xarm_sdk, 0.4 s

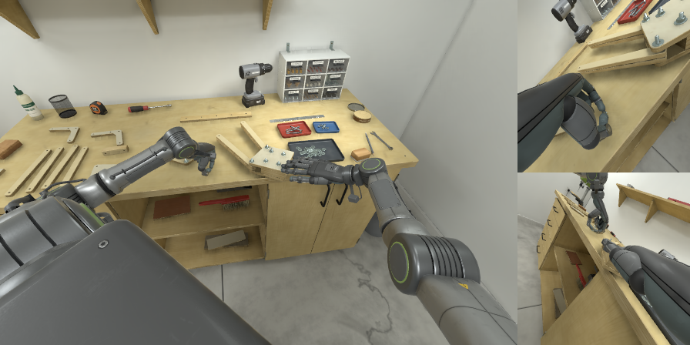R 681 244 910, -3 38 -92, -10 92 39, 27, tips 66 123 89, 30 164 123, 5 173 131, -20 166 123, -47 145 104. L 533 597 918, 0 0 -100, -91 -41 0, 0, tips 21 -42 127, 22 -67 129, 8 -53 77, -12 -51 68, -26 -49 62. Camera 121 53 1545, 58 42 -70, 59 -81 0
right.set_servo_cartesian([681.3, 243.5, 910.2, 157.3, 0.3, -174.2])
right.set_gripper_position(205)
right.move_thumb(66.3, 123.2, 89.1)
right.move_index(30.0, 164.2, 123.2)
right.move_middle(5.3, 172.7, 130.8)
right.move_ring(-19.8, 165.9, 122.9)
right.move_little(-47.1, 144.7, 103.7)
left.set_servo_cartesian([533.3, 597.2, 918.0, -179.8, 0.2, -65.8])
left.set_gripper_position(0)
left.move_thumb(20.6, -42.4, 127.0)
left.move_index(22.0, -66.6, 128.7)
left.move_middle(7.8, -53.4, 76.7)
left.move_ring(-12.3, -50.8, 68.3)
left.move_little(-25.9, -48.8, 61.7)

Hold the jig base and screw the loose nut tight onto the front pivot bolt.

right.set_servo_cartesian([680.7, 242.7, 906.4, 158.7, 0.0, -174.2])
right.set_gripper_position(94)
right.move_thumb(66.4, 123.1, 89.1)
right.move_index(30.3, 165.0, 122.3)
right.move_middle(5.5, 163.0, 138.6)
right.move_ring(-19.5, 165.6, 122.9)
right.move_little(-47.2, 145.0, 103.9)
left.set_servo_cartesian([533.6, 597.3, 920.9, -179.9, 0.2, -65.7])
left.move_thumb(20.8, -44.7, 126.0)
left.move_index(23.1, -63.6, 127.7)
left.move_middle(7.7, -53.5, 76.7)
left.move_ring(-12.5, -51.0, 68.2)
left.move_little(-25.4, -48.9, 61.6)
